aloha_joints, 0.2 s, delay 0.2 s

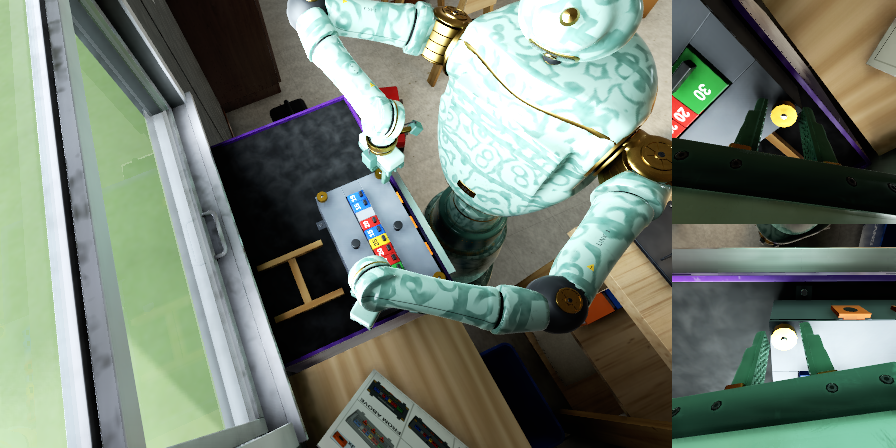R joints 118 43 -111 136 -108 89 -114, 323 -156 93, 0 0 -100, 6 100 0, 36. L joints 94 15 -85 68 -132 116 123, 562 86 93, -1 0 -100, 94 33 -1, 36. Torso joints 368. Base. Camera 676 194 907, -20 -35 -91, -77 63 -8
[1.641, 0.266, -1.476, 1.182, -2.296, 2.018, 2.147, 0.33, 2.059, 0.755, -1.935, 2.368, -1.890, 1.555, -1.994, 0.32, 0.368, 0.000, 0.000, 0.000]

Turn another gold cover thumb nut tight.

[1.609, 0.252, -1.417, 1.163, -2.377, 2.081, 2.643, 0.00, 2.115, 0.743, -1.995, 2.371, -1.855, 1.494, -2.517, 0.00, 0.368, 0.000, 0.000, 0.000]
